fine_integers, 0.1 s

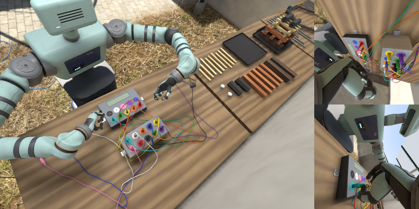R 469 -114 918, 13 52 -84, -66 68 31, 10, tips 14 23 91, 14 56 91, 5 37 62. L 590 110 1031, 41 -91 -9, 68 24 69, 11, tips 14 -23 90, 14 -56 91, 6 -37 62. Base. Camera 758 -167 1584, -25 41 -88, 68 72 14
46907,-11448,91803,-9382,25826,6592,1049,1409,2328,9080,1439,5600,9130,531,3674,6234,58961,10961,103088,13669,9639,-2803,1075,1426,-2313,9038,1434,-5603,9147,570,-3694,6209,0,0,0

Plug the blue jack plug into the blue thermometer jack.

46450,-14995,91048,-7830,28632,5687,1048,1398,2337,9087,1430,5517,9174,530,3680,6251,58963,10975,103054,13671,9645,-2803,1038,1381,-2346,9045,1384,-5579,9132,570,-3698,6223,-1,2,0
